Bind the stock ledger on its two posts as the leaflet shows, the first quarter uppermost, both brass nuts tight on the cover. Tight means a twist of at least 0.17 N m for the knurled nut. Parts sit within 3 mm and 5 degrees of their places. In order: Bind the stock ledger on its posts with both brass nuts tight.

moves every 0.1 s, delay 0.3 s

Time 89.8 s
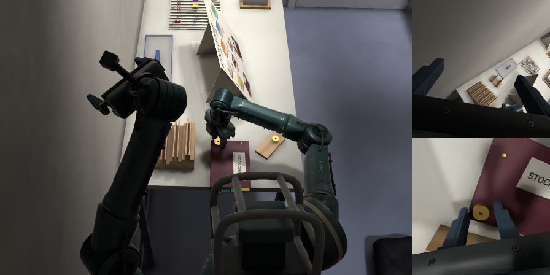C554 R515824481500600500562500422038e582781453 L455671410450552569573482566110e457699330

R500500500500442500500
R500500500500441500500
R500500500500443499500
R500500500501449499500
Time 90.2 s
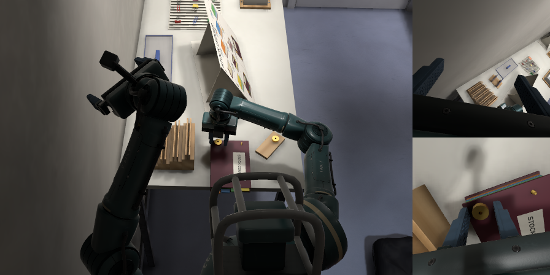C554 R515824481500600500599500486038e582780453 L455671410450552569573482566110e457699330

R500500499501461500479
R501500500500492500500
R500500500499524500500
R500500500500545500500
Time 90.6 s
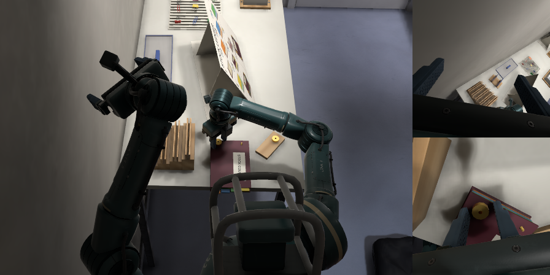C554 R515824481500600500570499571038e583780454 L455671410450552569573482566110e457699330

R500500500500555501500e501498500
R500500500500558501500
R500500500500558501500
R500500500499558501500
